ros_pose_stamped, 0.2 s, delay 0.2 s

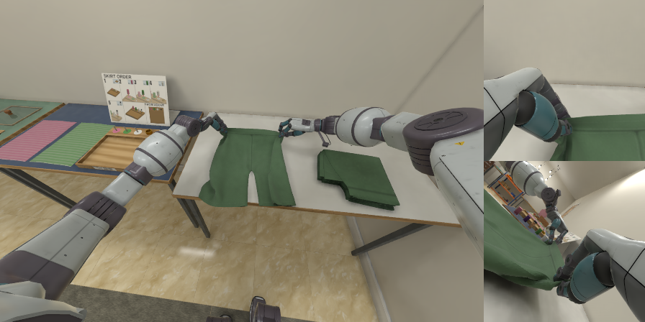R 904 -139 89, 31 57 -76, -5 81 59, 0, tips 20 46 154, 35 61 155, 5 61 153. L 911 184 90, 26 -59 -77, -97 -19 -17, 0, tips 21 -46 154, 26 -65 155, 7 -60 155. Base. Camera 183 8 663, 65 7 -75, 11 -99 0
right_pose: {position: {x: 0.9043, y: -0.1391, z: 0.0894}, orientation: {x: 0.026, y: 0.938, z: 0.308, w: 0.156}}
right_gripper: {position: 0.0000}
right_thumb: {thumb_x: 0.0199, thumb_y: 0.0461, thumb_z: 0.1539}
right_index: {index_x: 0.0349, index_y: 0.0611, index_z: 0.1545}
right_middle: {middle_x: 0.0050, middle_y: 0.0611, middle_z: 0.1529}
left_pose: {position: {x: 0.9105, y: 0.1836, z: 0.0899}, orientation: {x: 0.709, y: -0.617, z: 0.308, w: 0.147}}
left_gripper: {position: 0.0000}
left_thumb: {thumb_x: 0.0205, thumb_y: -0.0462, thumb_z: 0.1542}
left_index: {index_x: 0.0256, index_y: -0.0646, index_z: 0.1551}
left_middle: {middle_x: 0.0066, middle_y: -0.0604, middle_z: 0.1547}
base: {forward: 0.0000, left: 0.0000, turn_left: 0.000}

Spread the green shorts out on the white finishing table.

right_pose: {position: {x: 0.9101, y: -0.1423, z: 0.0830}, orientation: {x: 0.027, y: 0.940, z: 0.305, w: 0.152}}
right_gripper: {position: 0.0005}
right_thumb: {thumb_x: 0.0245, thumb_y: 0.0751, thumb_z: 0.1425}
right_index: {index_x: 0.0281, index_y: 0.0427, index_z: 0.1465}
right_middle: {middle_x: 0.0061, middle_y: 0.0546, middle_z: 0.1497}
left_pose: {position: {x: 0.9162, y: 0.1870, z: 0.0838}, orientation: {x: 0.710, y: -0.617, z: 0.305, w: 0.149}}
left_thumb: {thumb_x: 0.0244, thumb_y: -0.0768, thumb_z: 0.1422}
left_index: {index_x: 0.0289, index_y: -0.0445, index_z: 0.1470}
left_middle: {middle_x: 0.0068, middle_y: -0.0520, middle_z: 0.1501}
base: {forward: 0.0982, left: 0.0000, turn_left: -0.001}
